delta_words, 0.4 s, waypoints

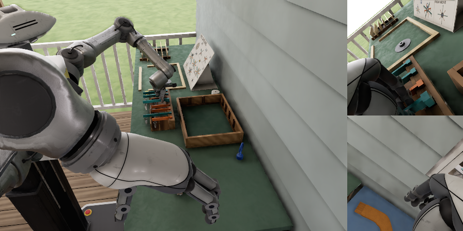R -27 305 197, 0 100 0, 100 0 10, 104, tips 9 -10 133, 25 112 135, 7 113 135, -11 113 131. L -100 767 1206, -1 100 7, 10 7 -99, 1, tips 17 -43 134, 26 -60 135, 7 -61 135, -11 -44 66. Base. Camera 852, -2 59 80, 100 4 0

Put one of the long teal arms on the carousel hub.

R near 1 tipaway 0 L up 80 near 10 ccw 7 close 1t501486495i498506498m499505498r500498496 B500500500
